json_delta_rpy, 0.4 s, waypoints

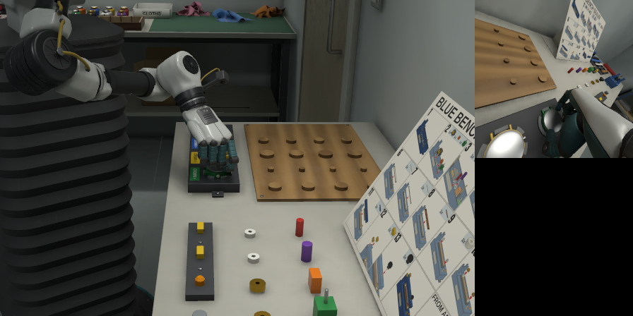R 193 -453 24, 2 0 -100, 13 -99 1, 24, tips 16 19 107, 16 74 108, 6 43 69, -10 41 61, -21 40 55. Base. Camera -411 -1452 551, 50 77 -39, 84 -54 2

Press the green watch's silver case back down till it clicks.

{"arm": {"position": {"x": -1.0, "y": 0.9, "z": 11.9}, "rotation": {"roll": -0.1, "pitch": 0.1, "yaw": -1.3}, "grip": 0.29, "thumb": {"thumb_x": -0.5, "thumb_y": -1.8, "thumb_z": -0.1}, "index": {"index_x": 0.0, "index_y": 3.3, "index_z": 0.0}, "middle": {"middle_x": 0.0, "middle_y": 0.0, "middle_z": 3.0}, "ring": {"ring_x": 0.0, "ring_y": -0.5, "ring_z": 2.6}, "little": {"little_x": -0.2, "little_y": 0.0, "little_z": 1.9}}, "base": {"forward": 0.0, "left": -0.1, "turn_left": 0.0}}
